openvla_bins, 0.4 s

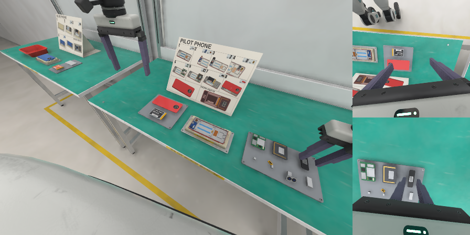R 488 150 425, 1 65 76, 85 39 -34, 37. L -178 -194 469, 0 65 76, -95 -23 20, 128. Base. Camera 464, 0 -65 -76

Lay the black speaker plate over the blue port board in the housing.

128 134 139 126 126 128 74 128 128 128 128 128 128 255 128 128 128
